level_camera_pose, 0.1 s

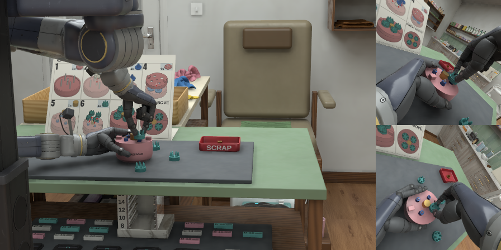R -140 383 1681, 1 100 1, 76 -1 65, 4, tips 14 35 124, 15 63 125, 6 45 62, -10 43 56, -22 42 51. L -157 431 1702, 94 25 -22, -28 20 -94, 96, tips 16 11 123, 24 -105 125, 5 -102 126, -12 -100 124, -28 -97 106. Base. Camera 485, 0 22 98, 100 1 0
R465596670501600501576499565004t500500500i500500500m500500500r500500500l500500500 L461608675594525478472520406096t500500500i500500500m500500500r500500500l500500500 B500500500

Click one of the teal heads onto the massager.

R465596670501600501576499565000t503521492i504477491 L461609675594526477472518406084t499488502i495506502m500512501r501503500l500499499
